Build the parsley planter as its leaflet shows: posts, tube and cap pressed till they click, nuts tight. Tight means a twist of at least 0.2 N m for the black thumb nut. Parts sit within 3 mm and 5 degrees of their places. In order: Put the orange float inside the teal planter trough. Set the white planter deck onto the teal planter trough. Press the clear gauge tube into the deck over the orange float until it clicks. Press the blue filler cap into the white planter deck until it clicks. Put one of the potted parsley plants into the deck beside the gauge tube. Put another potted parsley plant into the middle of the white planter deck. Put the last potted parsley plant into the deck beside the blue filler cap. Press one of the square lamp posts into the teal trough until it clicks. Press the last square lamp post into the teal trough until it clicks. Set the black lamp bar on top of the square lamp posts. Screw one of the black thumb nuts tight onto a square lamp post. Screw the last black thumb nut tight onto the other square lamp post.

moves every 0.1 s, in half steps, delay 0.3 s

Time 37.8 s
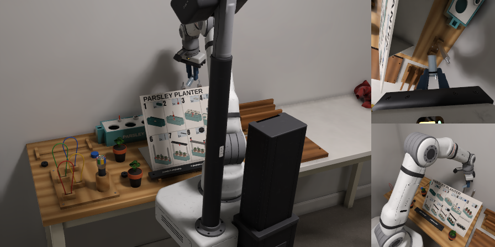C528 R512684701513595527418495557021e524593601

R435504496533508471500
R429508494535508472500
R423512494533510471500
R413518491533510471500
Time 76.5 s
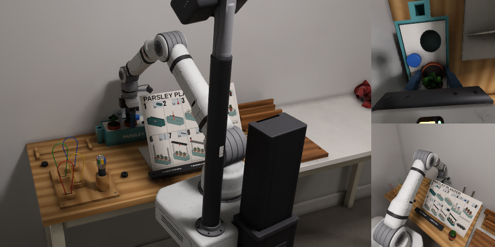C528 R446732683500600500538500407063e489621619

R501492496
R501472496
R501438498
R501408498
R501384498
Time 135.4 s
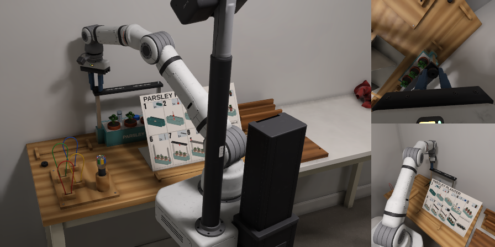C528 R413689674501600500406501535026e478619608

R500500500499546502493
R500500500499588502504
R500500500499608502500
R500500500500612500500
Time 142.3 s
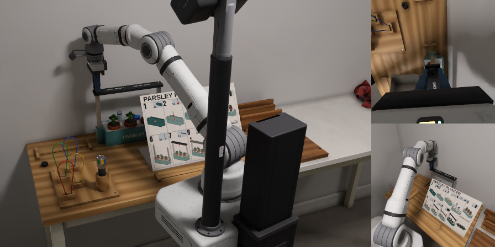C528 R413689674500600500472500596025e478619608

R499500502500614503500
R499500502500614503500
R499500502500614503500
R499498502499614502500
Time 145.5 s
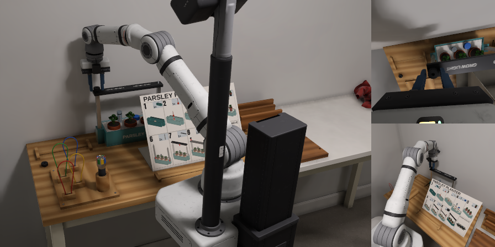C528 R413689674500600500591500540035e479618608

R500500500500386500500
R500500500501386498500
R500498500501384498500
R500498500501384498500
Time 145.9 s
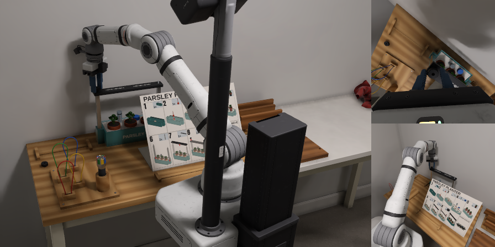C528 R413689674500600500532500595035e479618608

R500500500501386498500
R501500498501386498500
R501500498500394500484
R500498500500432500500
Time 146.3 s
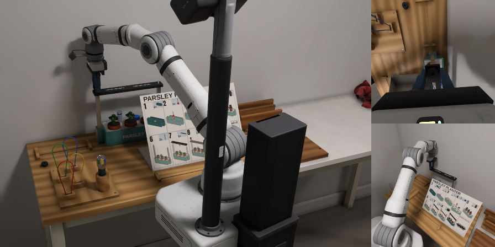C528 R413689674500600500452500588035e479619608

R500498500500474500500
hold
hold
R500500500500500500493
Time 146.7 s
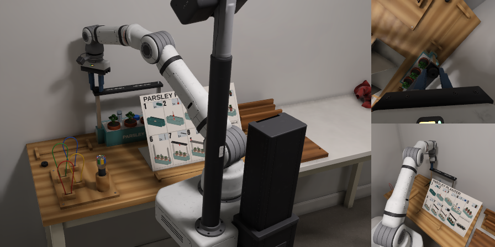C528 R413689674500600500407500537026e479618608

R500500500500500500504
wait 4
R500500500500546500500
R500500500500592500500
R500500500500612500500
R500500500499614502500
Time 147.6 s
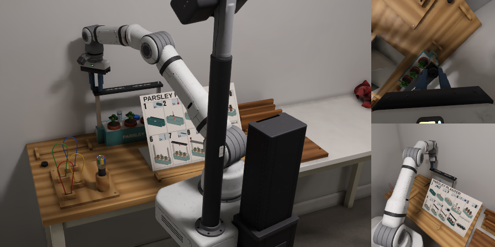C528 R413689674500600500406500535025e478619608

R500500500500614503500
R500500500500614503500
R500500500500614500500
R500500500500614500500
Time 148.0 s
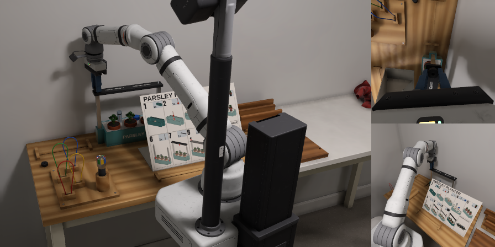C528 R413689674500600500453500588025e478619608

R500498500499614502500
R500498500499614502500
R500498500499616502500
R500498500499616502500
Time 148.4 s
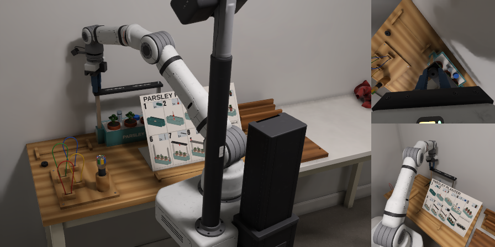C528 R413689674500600500533500595025e479618608

R500498500500614503500
R499498502500614503500
R499498502499614502500
R502498501499614502500
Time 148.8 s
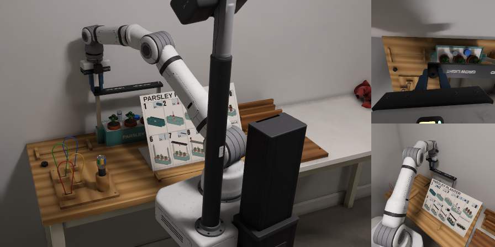C528 R413689674501600500592500540025e478619608

R502498501500614503500
R502498501502614501500
R502498501502614501500
R502498501500616503500
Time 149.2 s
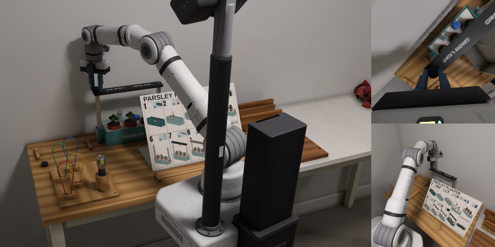C528 R413689674501600500592499460025e478619608

R502498501500616503500
R502498501500606500510
R502498501500568500500
hold
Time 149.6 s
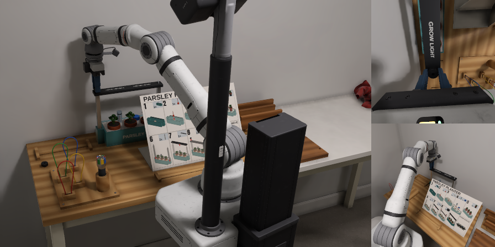C528 R413689674500600500533500405025e479619608

hold
R500500497500492500500
R500500497501454498500
R501500498501412498500
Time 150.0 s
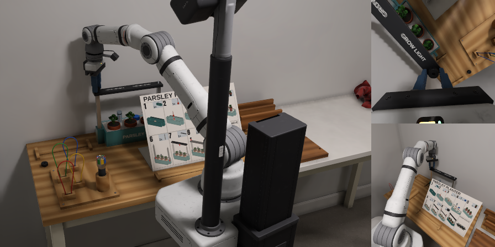C528 R413689674500600500482500402035e479619608

R500500500500390500500
R500500500500386500500
R500498500500386500500
R500498500501386498500
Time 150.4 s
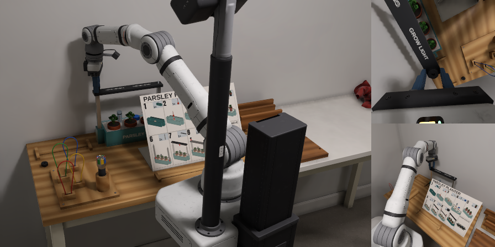C528 R413689674500600500514500401035e479618608

R500500500501386498500
R500500500501386498500
R501500498500386500500
R501498498500386500500
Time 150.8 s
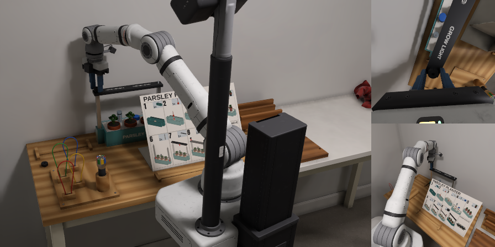C528 R413689674500600500582500443035e479618608

R500500500501386498500
R500500500501386498500
R500500500501386498500
R500498500500386500500
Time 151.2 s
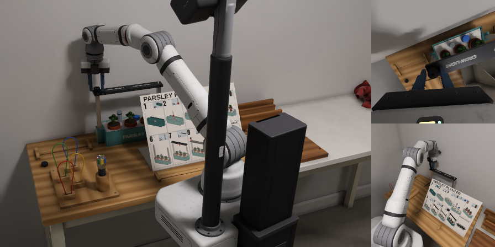C528 R413689674500600500598500521035e479618608

R500498500500386500500
R501500498501386498500
R501500498501386498500
R500498500501386498500
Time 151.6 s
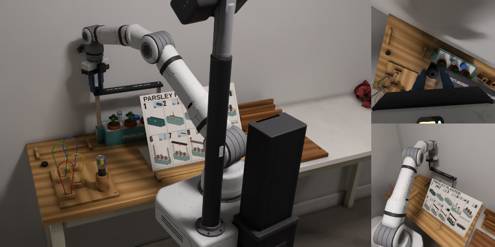C528 R413689674500600500551500586035e479618608

R500500500501386498500
R500500500501386498500
R500500500500386500500
R500498500500392500484
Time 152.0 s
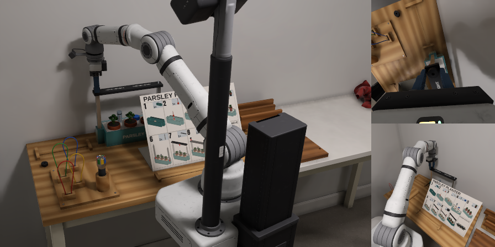C528 R413689674500600500471500596035e479618608

R500500500500432500500
R501500498500474500500
R501500498
hold
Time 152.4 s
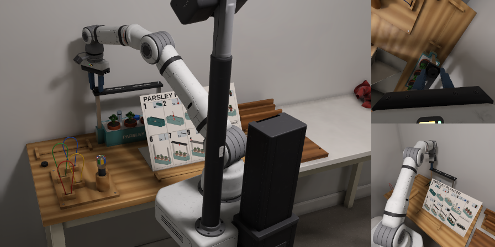C528 R413689674500600500411500545035e479619608

hold
R500498500500508500493
R500498500500546500504
R500498500500588500500
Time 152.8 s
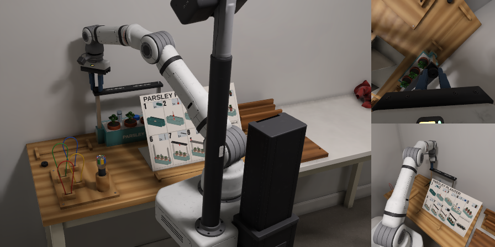C528 R413689674500600500406500535025e479618608

R500498500500610500500
R500498500500612500500
R500498500500614500500
R500498500499614502500
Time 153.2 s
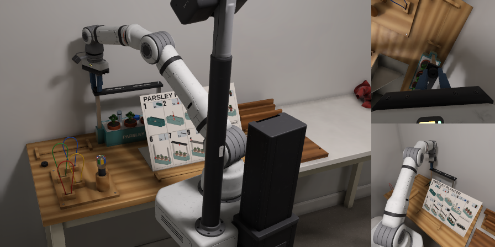C528 R413689674500600500429500570025e479619608

R500498500500614503500
R500498500500614503500
R500498500499614502500
R500498500499614502500
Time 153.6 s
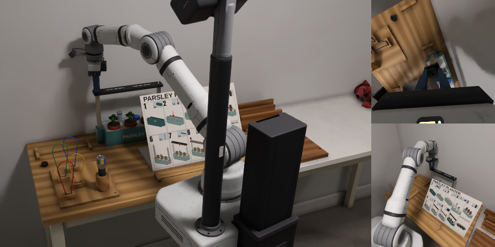C528 R413689674500600500502500600025e478619608

R500498500500616500500
R500498500499616502500
R500498500499614502500
R500498500500614503500
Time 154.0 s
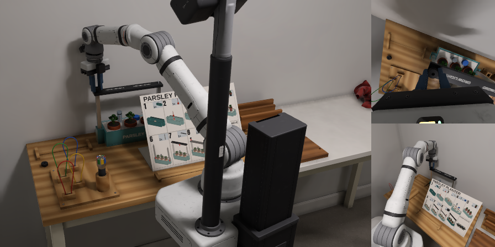C528 R413689674500600500575500566025e479618608

R500498500500614503500
R500498500500614503500
R500498500499614502500
R500498500500614503500
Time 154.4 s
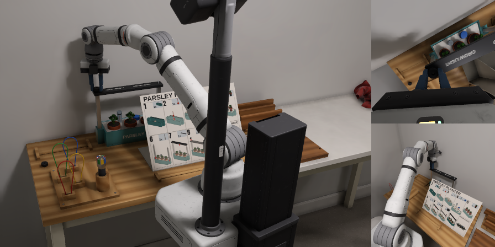C528 R413689674501600500599499489025e478619608

R500498500500614503500
R500498500500614503500
R502498501500614503500
R502498501502608501510
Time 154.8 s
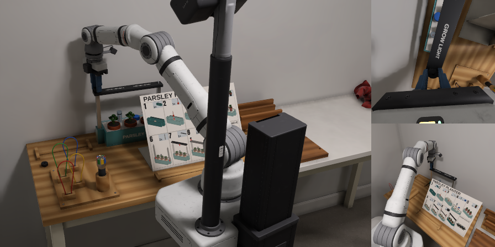C528 R413689674501600500560499420025e478619608

R500498500502570501500
hold
R501498498500504500500
hold
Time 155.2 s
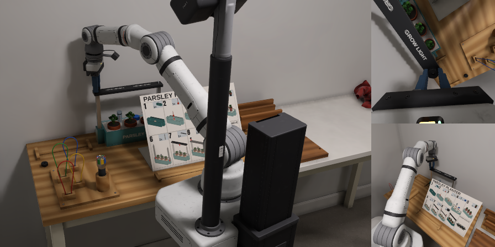C528 R413689674501600500487500401028e478619608

R500500500
hold
R500500500
hold
R500500500500492500500
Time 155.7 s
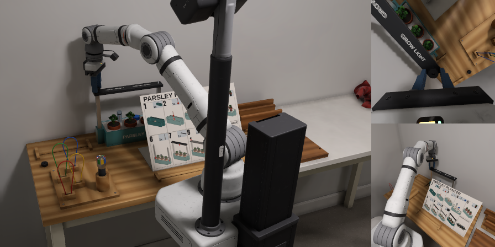C528 R413689674500600500482500402035e478619608

R500500500500454500500
R500500500500412500500
R501500498500390500500
R501498498500386500500
R500498500501386498500
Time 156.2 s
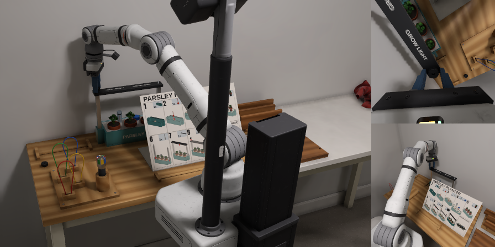C528 R413689674500600500504500400035e478619608

R500498500501386498500
R500500500500386500500
R500500500500386500500
R500500500500386500500
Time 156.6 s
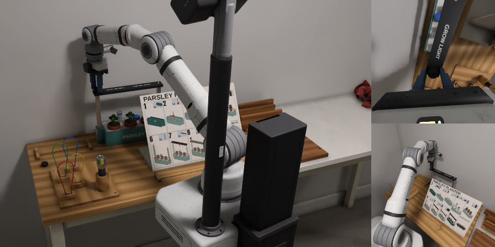C528 R413689674500600500576500434035e478619608

R501500498501386498500
R501498498501386498500
R500498500500386500500
R500498500500386500500
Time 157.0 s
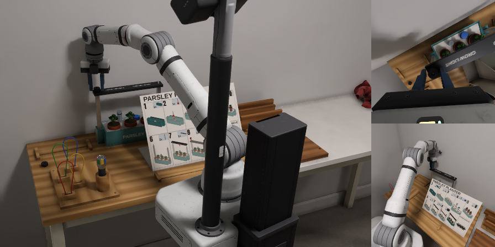C528 R413689674500600500599500511035e479619608

R500500500501386498500
R501500498501386498500
R500500500501386498500
R500500500500386500500
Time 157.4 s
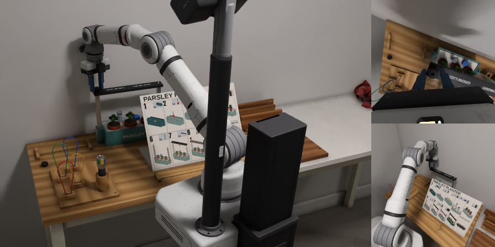C528 R413689674500600500560500580035e479619608

R500500500500386500500
R501498498501386498500
R500498500501386498500
R500500500500386500500
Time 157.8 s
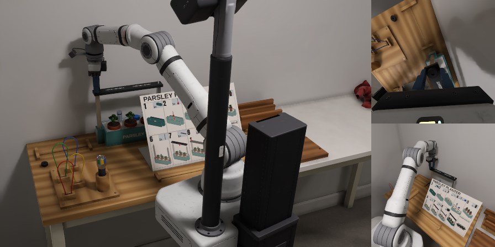C528 R413689674500600500481500598035e479619608

R500500500500392500484
R500500500500430500500
hold
hold
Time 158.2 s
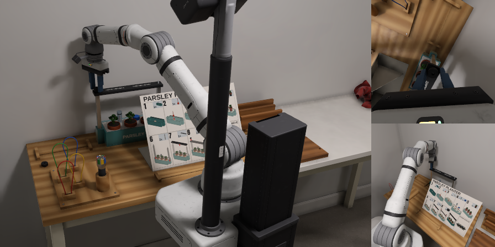C528 R413689674500600500415500553035e478619608

R501500498502508501500
R501500498502548501493
R500500500500594500504
R500500500499618502500
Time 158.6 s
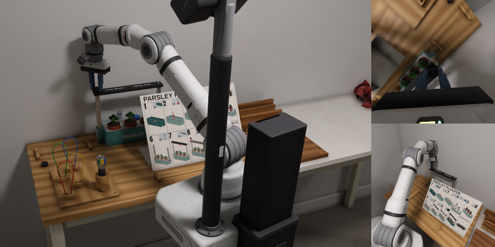C528 R413689674500600500406500535025e478619608

R500500500499620502500
R500500500499620502500
R500500500500620500500
R500500500500622500500
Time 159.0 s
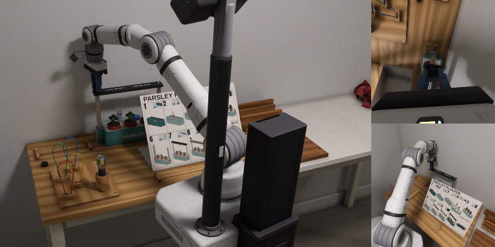C528 R413689674500600500447500585025e479618608

R500500500499622502500
R500500500499620502500
R500500500500620503500
R500500500500622503500
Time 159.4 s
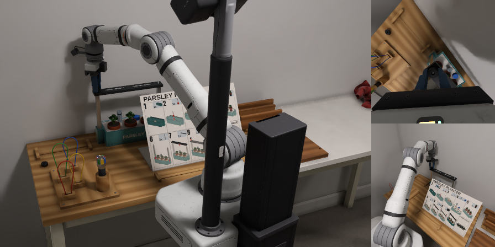C528 R413689674501600500531500595025e478619608

R500500500499622502500
R499500502499620502500
R500500500499620502500
R502500501500622503500
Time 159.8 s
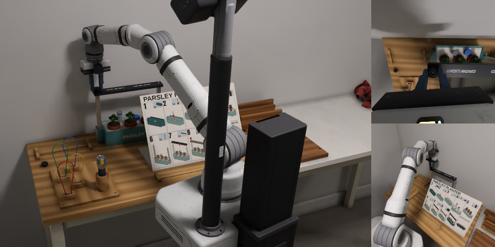C528 R413689674500600500593500537025e479618608

R502500501500620503500
R502500501499604502500
R500498500499584502500
R500498500500576500500
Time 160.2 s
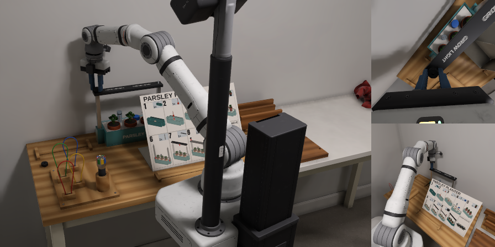C528 R413689674500600500589500454026e479618608

R500498500500576500500
R498498499502574501500
R500500500502574501500
R500500500500574500500
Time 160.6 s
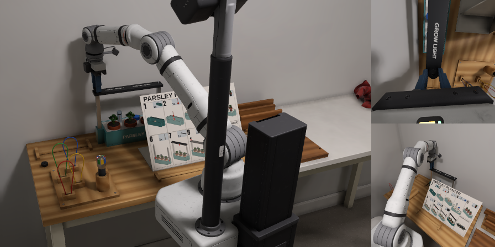C528 R413689674501600500546500411026e478619608

R500500500499570502500
R500500500499546502500
R500500500502518501500
hold
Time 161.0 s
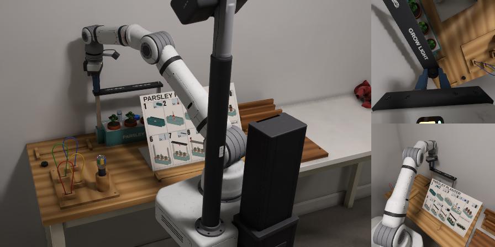C528 R413689674501600500496500400026e478619608

hold
R500500500500500500511
hold
hold
R500498500
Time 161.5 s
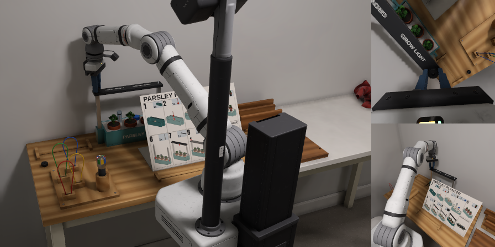C528 R413689674500600500482500402025e479619608

hold
hold
hold
R500500500500500500483
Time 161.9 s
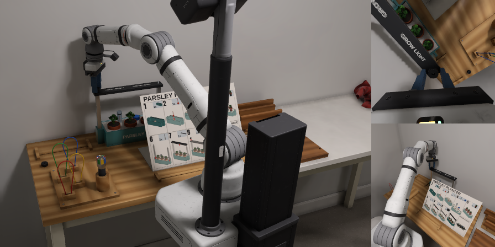C528 R413689674500600500482500402036e479619608

hold
hold
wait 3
R500500500500504500500
R500500500500512500493
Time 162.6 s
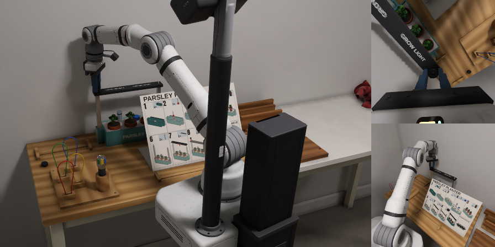C528 R413689674500600500482500402025e479619608

R500500500500514500504
hold
hold
hold
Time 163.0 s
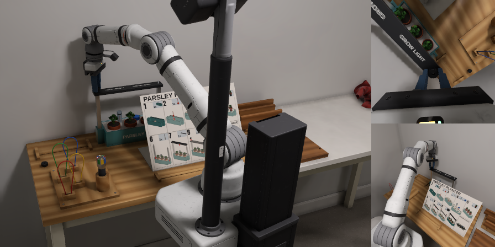C528 R413689674500600500478500403025e478619608

hold
R500500500500502500511
hold
hold
hold
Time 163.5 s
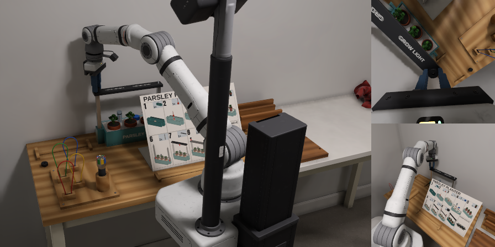C528 R413689674500600500476500403025e478619608

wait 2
R501478498
R500458497500498500500
R492452491500490500500
R483466480500480500500
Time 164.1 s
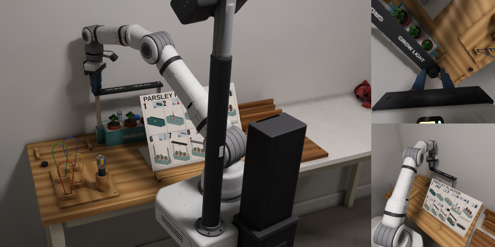C528 R413689674500600500475500403036e478619608

R469500465500464500500
R456534454501448498500
R442560439501434498500
R433574431500424500500
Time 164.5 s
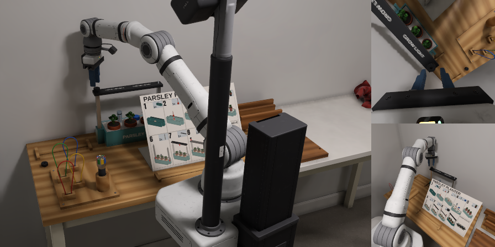C528 R411681672500600500482500402036e478618607

R431578427500420500500
R431578427500420500500
R429578426500420500500
R431578424500420500500
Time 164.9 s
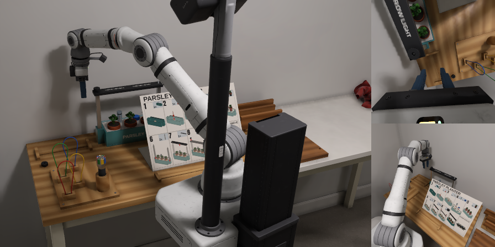C528 R400691660500600500527500404036e472619602

R429576426500420500500
R429576426499420502500
R429578426499420502500
R432578428502422501500
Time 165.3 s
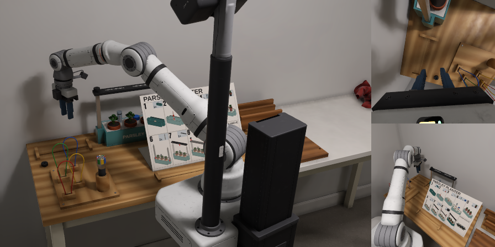C528 R386708645501600500576500434036e462626597

R443578437502432501500
R455578451500446500500
R473564474500468500500
R486546488
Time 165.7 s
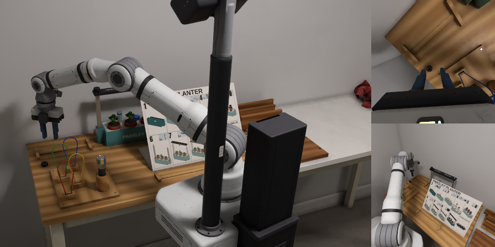C528 R371724629500600500599500486036e452638591

R497522497499498502500
hold
R502500501
hold
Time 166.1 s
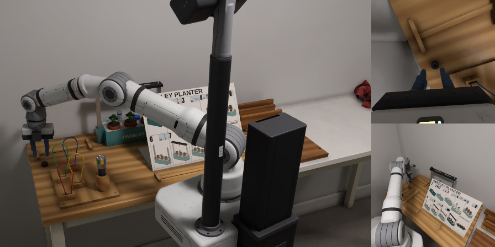C528 R365738622501600500599499513036e446649588

R502502501
R506510502
R509522505
R509534505
